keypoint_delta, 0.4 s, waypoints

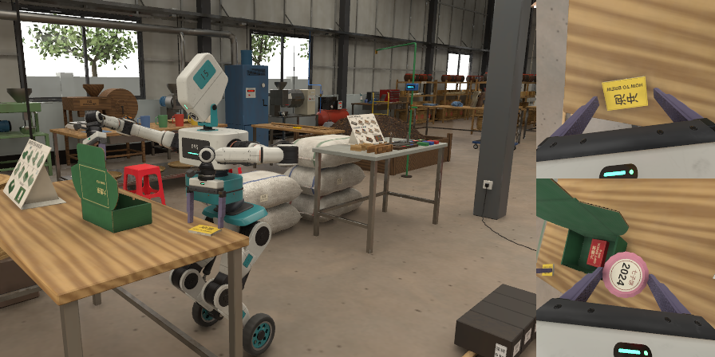R -753 386 1924, 15 87 -46, -74 41 54, 105. L -237 520 1628, -4 100 -8, -89 0 46, 128. Base. Camera 556, 0 21 98, 100 0 0

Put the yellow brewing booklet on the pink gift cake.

R500500500493503505507496495 L500521500500500499500500499 B500500500
